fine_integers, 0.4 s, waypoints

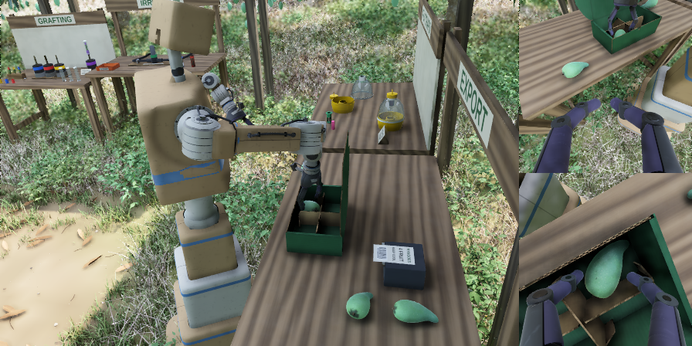R 400 -40 59, -1 17 -99, 87 48 8, 66, tips 0 -42 146, 0 41 147. L 289 342 182, 33 -64 -69, -88 -47 1, 14, tips 0 15 146, 0 -15 147. Base. Camera -62 -1249 921, 20 85 -49, 96 -28 -9
39959,-3971,5950,-15407,-26253,-2167,6576,0,-4185,14605,0,4051,14674,28869,34244,18206,21988,-13214,9328,1381,0,1548,14591,0,-1492,14663,0,0,0

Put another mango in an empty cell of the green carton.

38899,-6836,12000,-15644,-25785,-2191,6542,0,-4159,14603,0,4041,14678,28866,34262,18191,21989,-13210,9328,1388,0,1549,14596,0,-1561,14674,-1,1,0
